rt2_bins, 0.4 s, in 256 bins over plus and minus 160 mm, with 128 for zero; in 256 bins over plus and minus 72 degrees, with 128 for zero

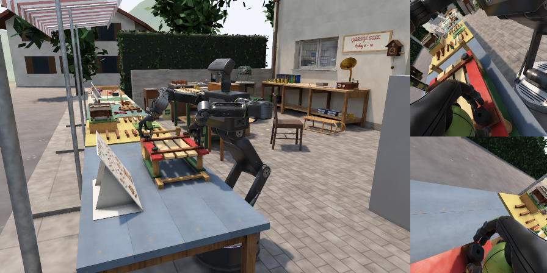R 583 -54 180, 1 0 -100, 46 -89 1, 40, tips 15 19 124, 24 74 125, 7 75 125, -10 40 63, -22 40 56. L 418 252 182, -1 -1 -100, 23 97 -1, 40, tips 16 -19 124, 24 -74 126, 6 -74 125, -10 -40 63, -21 -39 57. Base. Camera 1257 1432 592, -58 -78 -25, -80 60 0

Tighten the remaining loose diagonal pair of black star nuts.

0 127 128 128 127 128 203 150 128 128 128 128 128 128 128 128 128 128 128 130 128 128 129 128 128 128 128 129 185 149 128 128 128 128 128 128 128 128 128 128 128 129 128 128 130 128 128 128
